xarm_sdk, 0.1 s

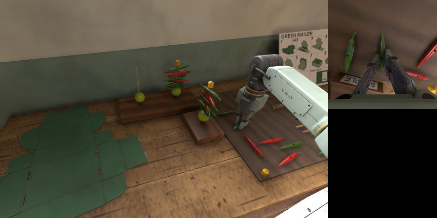R 747 -232 889, 0 0 -100, -71 -70 0, 12. Base. Camera 240 12 1357, 75 11 -65, 15 -99 0
arm.set_servo_cartesian([747.2, -232.1, 888.8, 179.8, 0.0, -45.6])
arm.set_gripper_position(84)
base.move(0.0, 0.0, 0.0)

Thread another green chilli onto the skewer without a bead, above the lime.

arm.set_servo_cartesian([747.2, -232.1, 898.8, 179.8, 0.0, -45.6])
arm.set_gripper_position(61)
base.move(0.1, -0.1, 0.0)
